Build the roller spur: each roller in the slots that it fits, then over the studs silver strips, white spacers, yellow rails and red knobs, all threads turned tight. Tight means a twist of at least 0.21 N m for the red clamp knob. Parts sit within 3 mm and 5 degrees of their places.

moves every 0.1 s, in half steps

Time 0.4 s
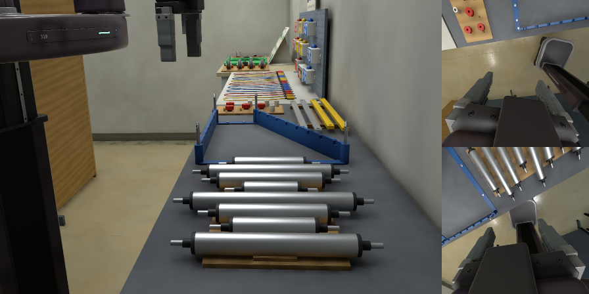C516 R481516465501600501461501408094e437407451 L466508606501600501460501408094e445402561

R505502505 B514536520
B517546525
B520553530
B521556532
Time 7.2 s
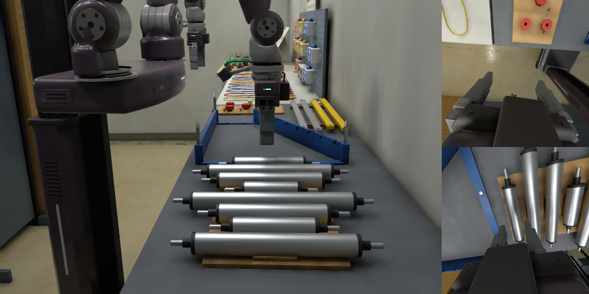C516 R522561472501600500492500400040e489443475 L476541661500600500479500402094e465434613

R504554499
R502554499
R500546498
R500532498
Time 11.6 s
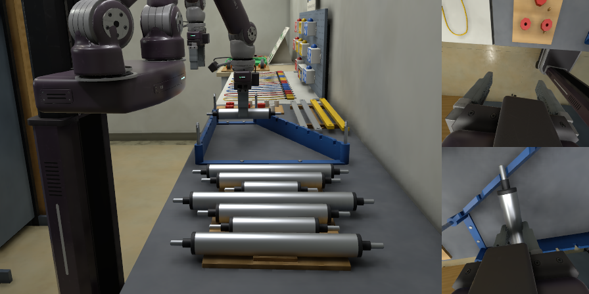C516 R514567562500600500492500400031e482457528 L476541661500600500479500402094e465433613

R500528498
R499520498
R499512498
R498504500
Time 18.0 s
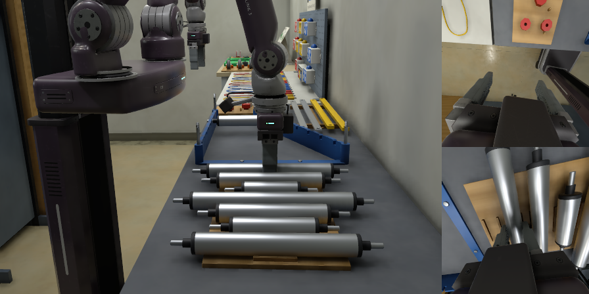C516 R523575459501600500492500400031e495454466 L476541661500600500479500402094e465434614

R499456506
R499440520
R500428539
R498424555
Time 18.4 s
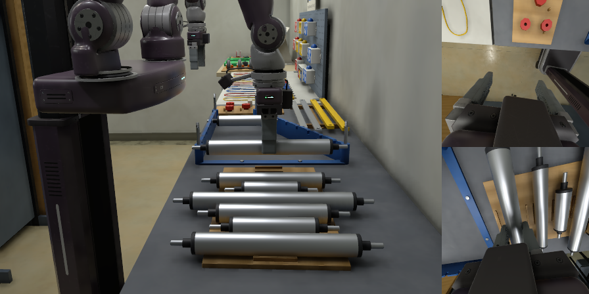C516 R523564464501600499492499400031e489446470 L476540661500600500479500402094e465434613

R499424568
R499430576
R499444584
R499464595
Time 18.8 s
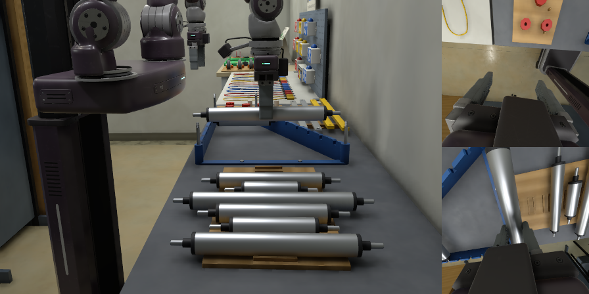C516 R523549483501600499492499400031e481437480 L476541661500600500479500402094e465434613

R498490598
R498516597
R500538589
R501548577
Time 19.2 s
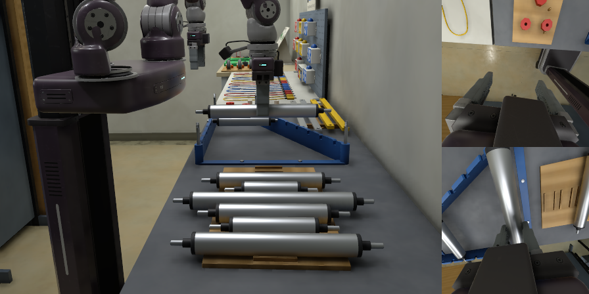C516 R523554503500600499492499400031e483439491 L476541661500600500479500402094e465434613

R499548560
R498542541
R498532522
R498522508
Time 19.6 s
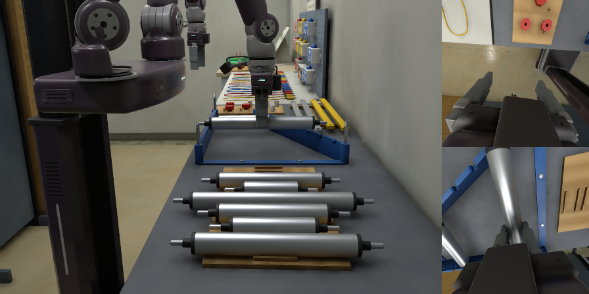C516 R523562510501600500492500400031e488446498 L476541661500600500479500402094e465434613

R498512501
hold
R498500500
hold
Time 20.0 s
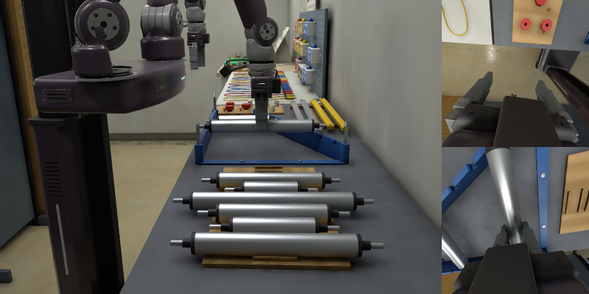C516 R523564511501600500492500400031e489447498 L476541661500600500479500402094e465434613

hold
hold
R498510500
R498522500
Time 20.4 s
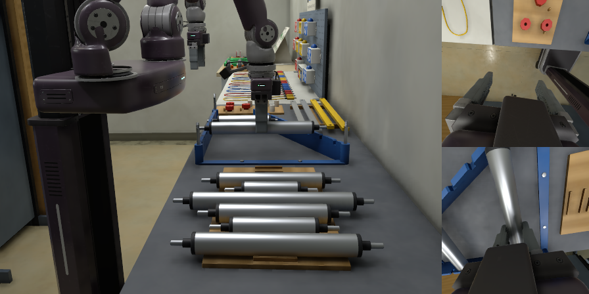C516 R523566511501600500492500400031e489448499 L476541661500600500479500402094e465434613

R498526500
R499524498
R499518498
R499512498
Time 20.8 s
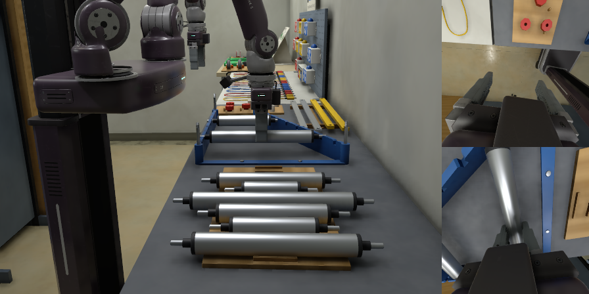C516 R523571511501600500492500400031e492452500 L476541661500600500479500402094e465434613

R498504500
R498500500
hold
R499498498
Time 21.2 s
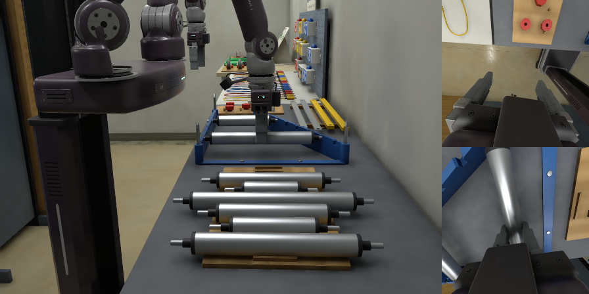C516 R523572511501600500492500400031e493453500 L476541661500600500479500402094e465434613

hold
hold
R498500500500500500510
R498500500500500500509
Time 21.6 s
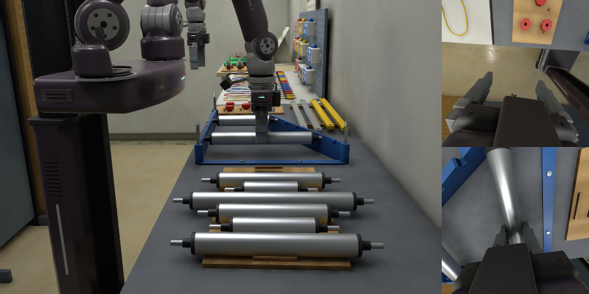C516 R523572511501600500492500400042e493453500 L476540661500600500479500402094e465434613

hold
hold
R499496498
R499482498
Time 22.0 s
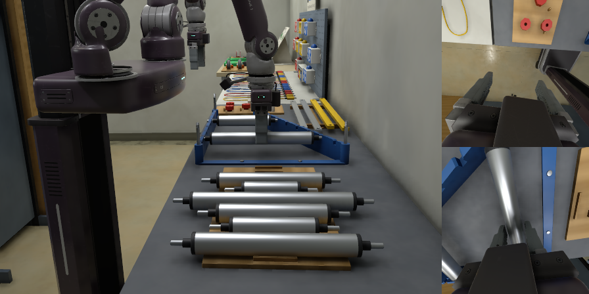C516 R523571511501600500492500400040e493453500 L476541661500600500479500402094e465434613

R498468493
R495456478
R492452457
R489460429
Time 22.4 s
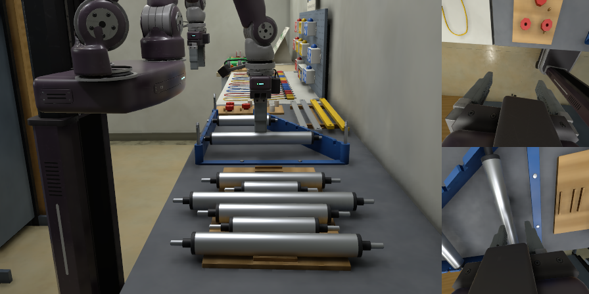C516 R522563506501600500492500400040e488446496 L476541661500600500479500402094e465434613

R488472410
R486484400
R485490397
R485492397498500500500
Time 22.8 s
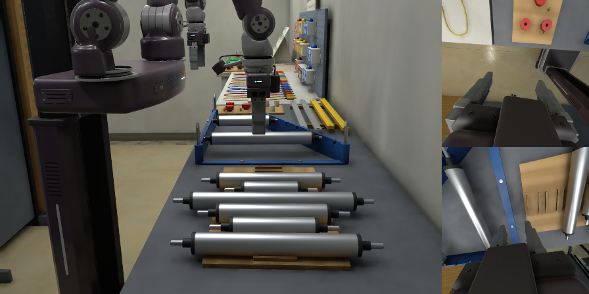C516 R519559483501600501492501400040e485441483 L476541661500600500479500402094e465434613

R485492397
R485492397
R485492397
R486492401
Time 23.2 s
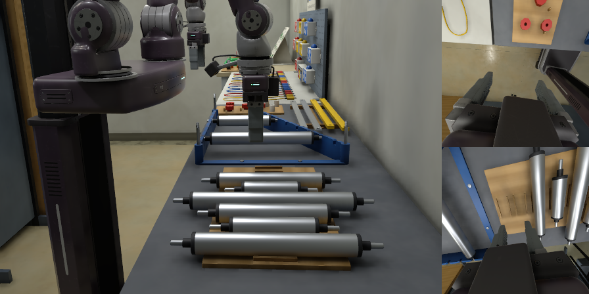C516 R516557462501600501492501400040e482440471 L476541661500600500479500402094e465434614

R487494412
R489498429
R493502449
R496504468
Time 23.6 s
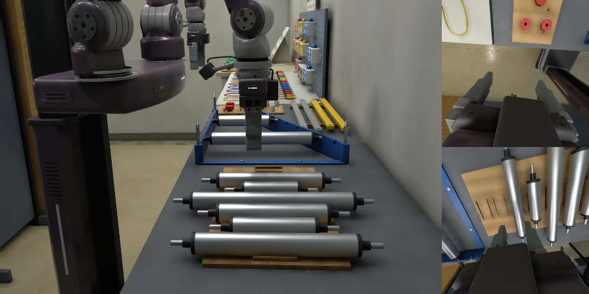C516 R514557449501600500492500400040e480440462 L476540661500600500479500402094e465434614

R498506483
R498506491
hold
hold
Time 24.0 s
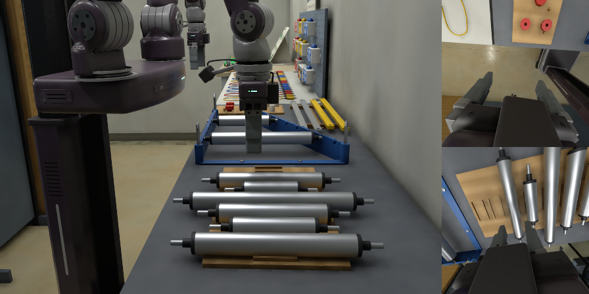C516 R514558447501600500492500400040e481441461 L476541661500600500479500402094e465434614

R498500500
hold
hold
R509512498
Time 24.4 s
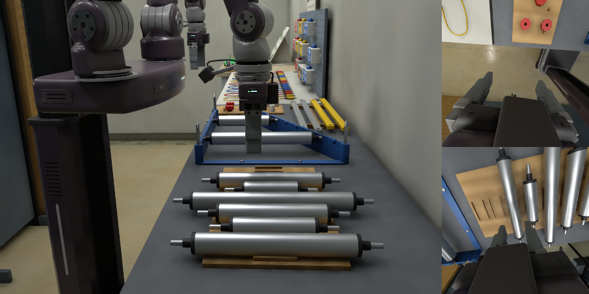C516 R514558447501600499492499400040e481441461 L476540661500600500479500402094e465434614

R517526498
R526540496
R530550497
R525554498
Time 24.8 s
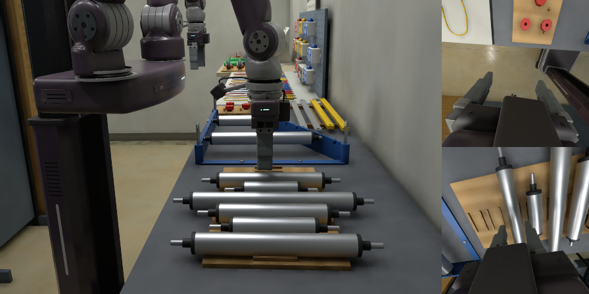C516 R519568447500600500492500400040e488448459 L476540661500600500479500402094e465434614

R517550498
R509538498
R502524499
R499512498
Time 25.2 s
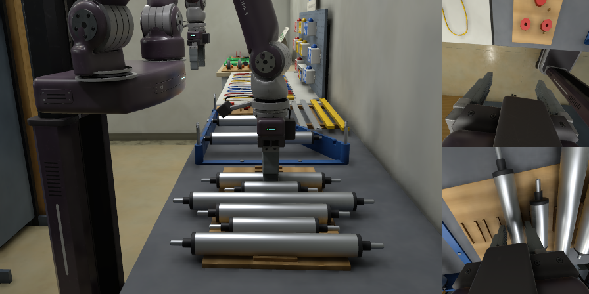C516 R522575447501600499492500400040e493455458 L476540661500600500479500402094e465434614

hold
R498500500
hold
hold
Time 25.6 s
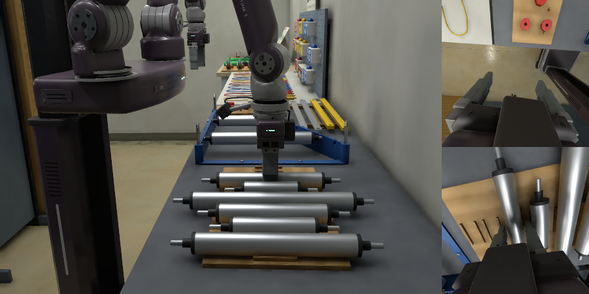C516 R521576447501600499492499400040e493456458 L476541661500600500479500402094e465434614

hold
R498500500500500500460
hold
hold
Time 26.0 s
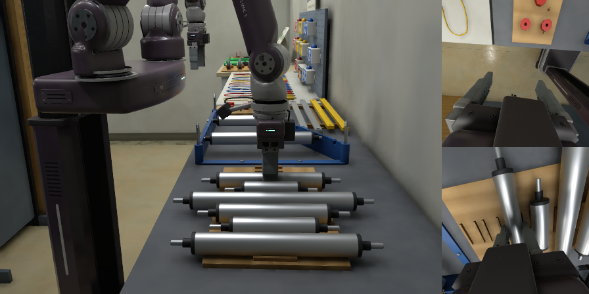C516 R521576447501600499492499400031e493456458 L476540661500600500479500402094e465434614

hold
R498490500
R498474500
R503458513
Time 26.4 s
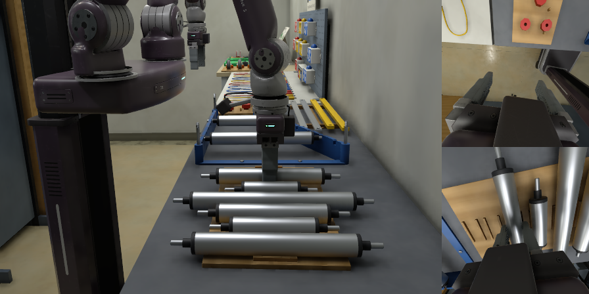C516 R521572447501600499492499400031e492454458 L476540661500600500479500402094e465434614

R507450537
R511452563
R516458583
R519466596
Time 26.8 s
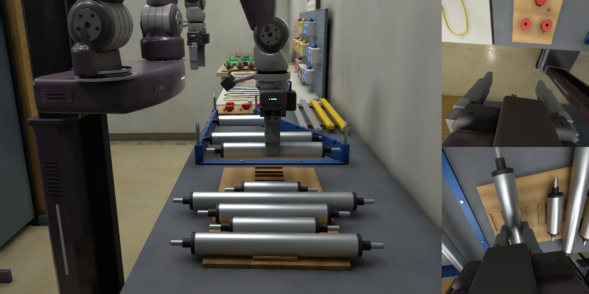C516 R524563462501600499492499400031e490447468 L476540661500600501479500402094e465434613

R522470601
R519474604
R516476605
R511480604
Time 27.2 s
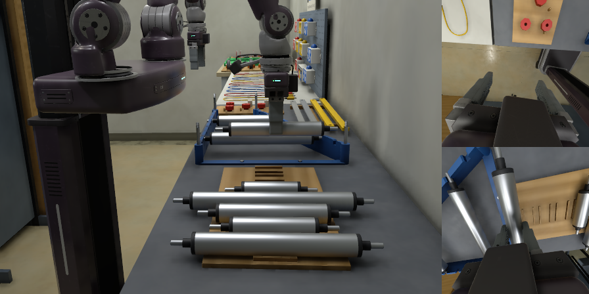C516 R528559481501600499492499400031e489444481 L476541661500600501479500402094e465434613

R502486606
R492494605
R483502605
R478506604
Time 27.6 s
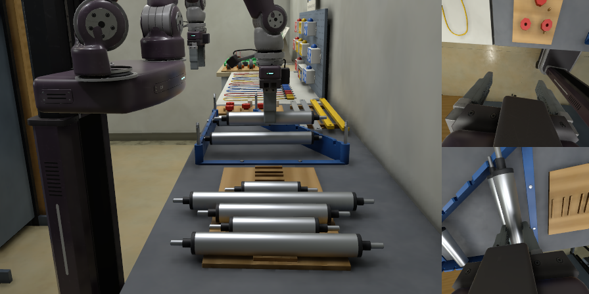C516 R527558507501600499492499400031e487444494 L476541661500600501479500402094e465434613

R471510604
R468512599
R470514593
R473512580
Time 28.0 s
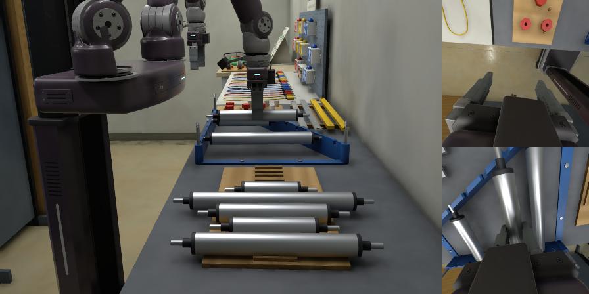C516 R521561528501600499492499400031e485447507 L476541661500600500479500402094e465434613

R480510563
R487510542
R492510523
R496506509
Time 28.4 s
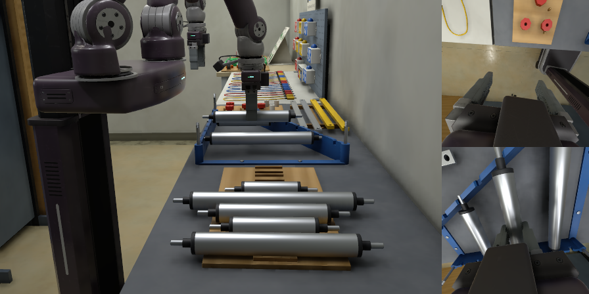C516 R518563536501600500492500400031e484449513 L476541661500600500479500402094e465433613

R498502501
hold
R500500498
hold
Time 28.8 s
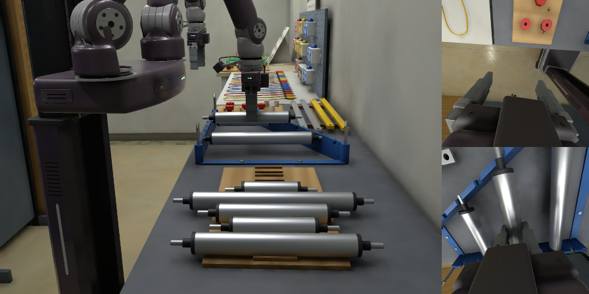C516 R518564536501600500492500400031e485450513 L476541661500600500479500402094e465433613

hold
hold
R499508498
R499522498
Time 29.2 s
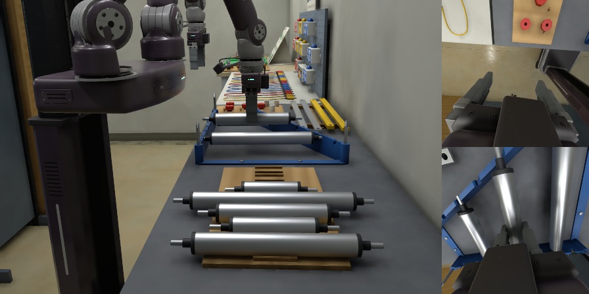C516 R518565536501600500492500400031e485451513 L476541661500600500479500402094e465433613

R500528498
R500526498
R499518498
R499512498
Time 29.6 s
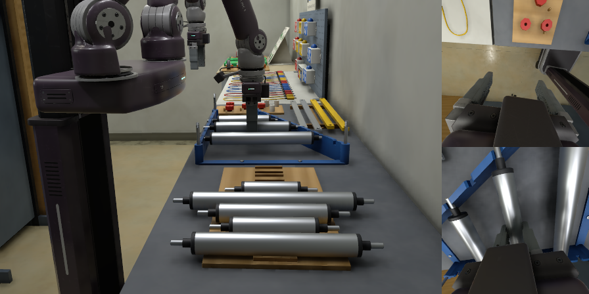C516 R518571536501600500492500400031e487455515 L476541661500600500479500402094e465433613

R498504500
R498500500
hold
R499498498
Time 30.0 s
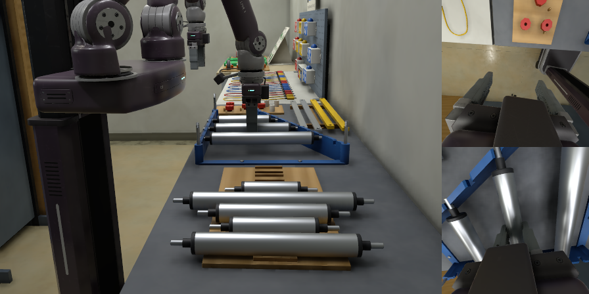C516 R518572536501600500492500400031e488455515 L476541661500600500479500402094e465433613

hold
hold
R499500498500500500510
R498500500500500500509
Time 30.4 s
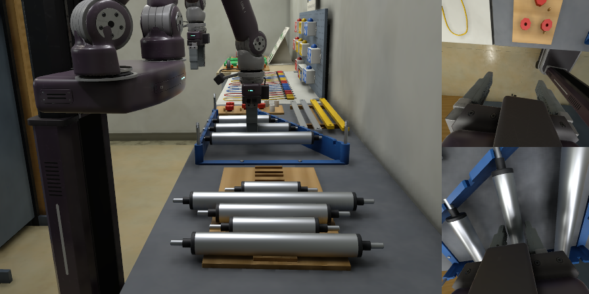C516 R518572536501600500492500400041e488455515 L476541661500600500479500402094e465433613

hold
R500498498
R500490498
R499474496
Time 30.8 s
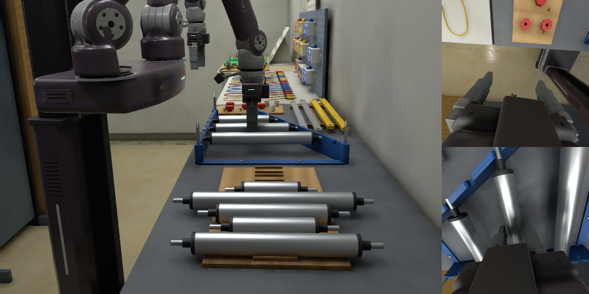C516 R519570536501600500492500400040e488455515 L476541661500600500479500402094e465434613

R496458484
R494446466
R492446442
R488454418e484450448 Le500504502
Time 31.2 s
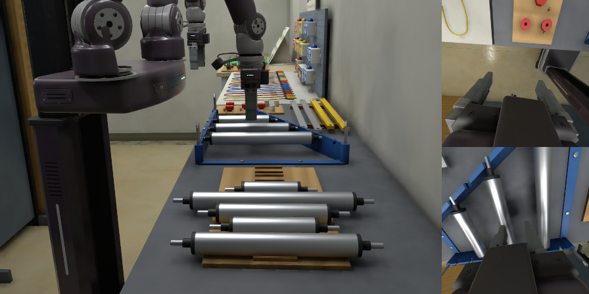C516 R517560527501600501492501400040e484446509 L476541661500600500479500402094e465434613

R486466401
R486474395
R484482393
R484486393
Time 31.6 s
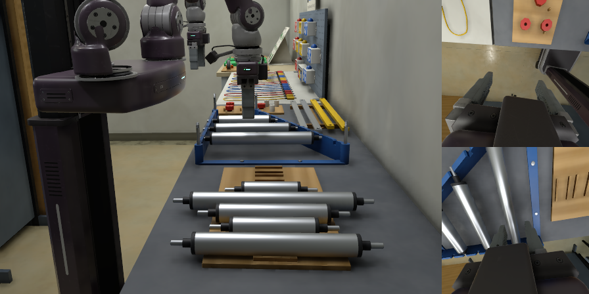C516 R514555505501600501492501400040e480438495 L476540661500600500479500402094e465434613

R482490392
R483496390
R485500391
R485502391
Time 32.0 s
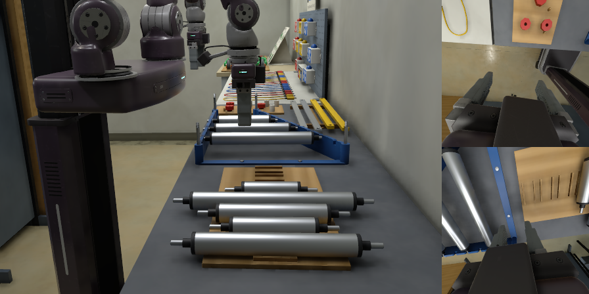C516 R511554482501600501492501400040e478436482 L476540661500600500479500402094e465434613

R485504391
R485504391
R485504391
R483504390
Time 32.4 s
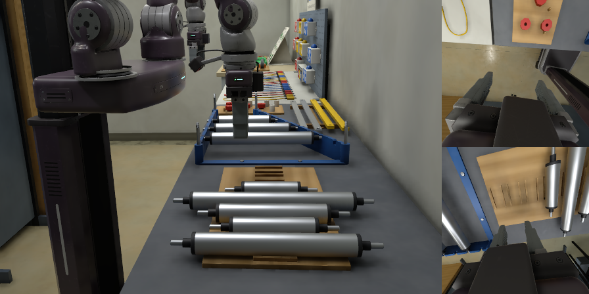C516 R508555459501600501492501400040e477436470 L476541661500600500479500402094e465434613

R483504388
R485504389
R486504393
R486506400
